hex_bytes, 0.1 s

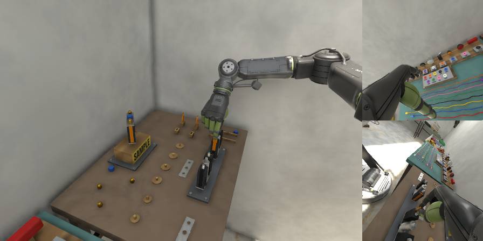R 135 411 586, 0 100 -3, -44 -3 -90, 0, tips 15 41 124, 16 55 125, 7 45 63, -10 43 56, -22 42 51. L -136 165 -164, 0 100 0, 99 0 -14, 96, tips 15 12 123, 21 -106 124, 4 -106 125, -13 -107 122, -28 -104 102. Base. Camera 547, 2 52 85, 100 -3 0

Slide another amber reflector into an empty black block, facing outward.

805801805800800800FFA800800800800800800800800800800800800800800800800800800800800800000800800800800800800800800800800800800800800800800800800
